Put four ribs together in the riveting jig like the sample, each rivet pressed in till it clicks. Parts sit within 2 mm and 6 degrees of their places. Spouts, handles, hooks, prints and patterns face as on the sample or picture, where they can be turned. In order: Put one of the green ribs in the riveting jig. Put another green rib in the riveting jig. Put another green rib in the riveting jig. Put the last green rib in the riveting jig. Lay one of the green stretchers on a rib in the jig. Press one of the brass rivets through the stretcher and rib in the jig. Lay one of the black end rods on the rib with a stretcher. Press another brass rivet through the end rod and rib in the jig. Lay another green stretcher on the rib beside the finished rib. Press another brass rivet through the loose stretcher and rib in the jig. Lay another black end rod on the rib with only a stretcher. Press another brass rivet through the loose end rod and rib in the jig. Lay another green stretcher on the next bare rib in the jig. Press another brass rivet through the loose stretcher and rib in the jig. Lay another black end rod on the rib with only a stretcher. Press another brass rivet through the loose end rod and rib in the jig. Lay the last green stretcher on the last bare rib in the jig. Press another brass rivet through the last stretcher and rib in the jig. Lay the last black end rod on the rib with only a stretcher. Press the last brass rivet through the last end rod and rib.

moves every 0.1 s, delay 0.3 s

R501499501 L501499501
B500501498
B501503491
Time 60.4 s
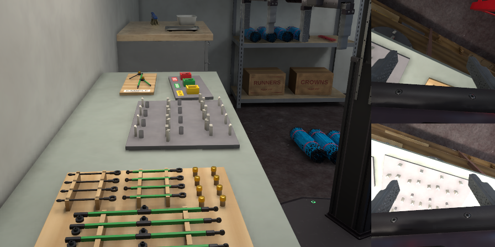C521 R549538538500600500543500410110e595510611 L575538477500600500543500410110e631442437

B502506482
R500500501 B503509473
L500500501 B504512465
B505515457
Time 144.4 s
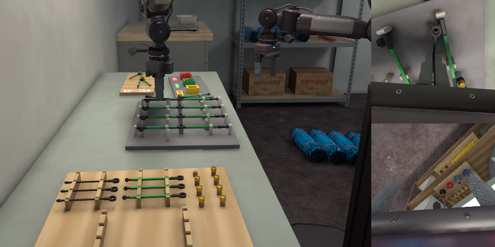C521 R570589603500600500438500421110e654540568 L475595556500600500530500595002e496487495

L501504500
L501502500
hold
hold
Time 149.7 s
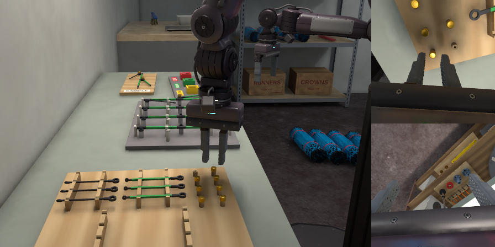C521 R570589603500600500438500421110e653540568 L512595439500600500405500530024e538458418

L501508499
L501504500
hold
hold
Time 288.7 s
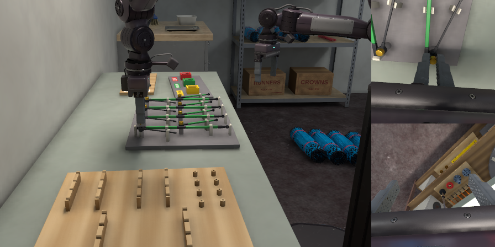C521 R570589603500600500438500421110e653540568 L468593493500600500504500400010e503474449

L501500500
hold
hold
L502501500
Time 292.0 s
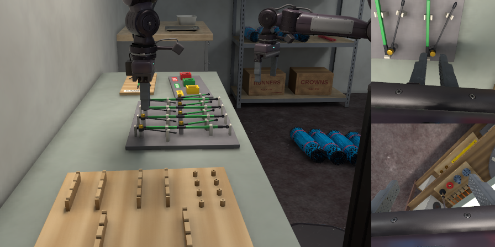C521 R570589603500600500438500421110e653540568 L475578493500600500496500400018e509470439

L535480501500513499500
L521489501500507499500
L509495501500503500500
hold
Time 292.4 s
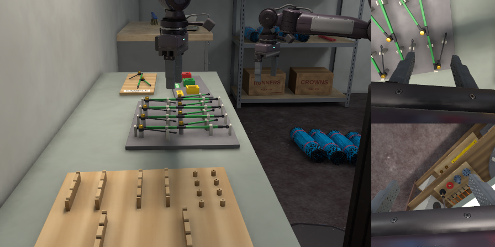C521 R570589603500600500438500421110e653540568 L493565494499600500472500404060e517469430

hold
hold
hold
hold
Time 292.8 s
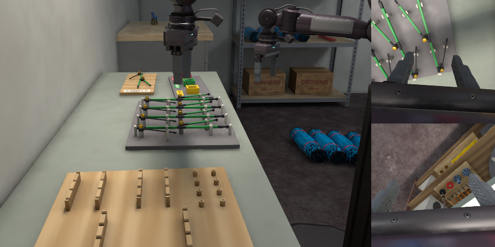C521 R570589603500600500438500421110e653540568 L495564494499600500470500405060e518469429

hold
hold
hold
hold
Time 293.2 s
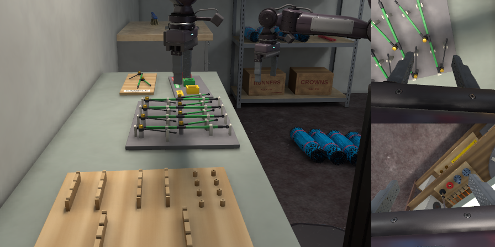C521 R570589603500600500438500421110e653540568 L495564494499600500470500405060e518469430

L502499500
hold
hold
hold
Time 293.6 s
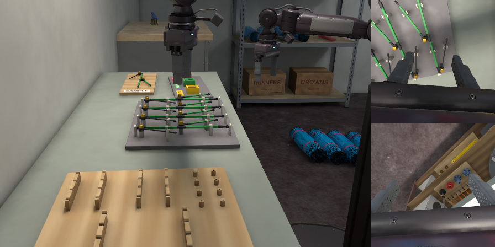C521 R570589603500600500438500421110e653540568 L495564494499600500470500405060e518469430

done
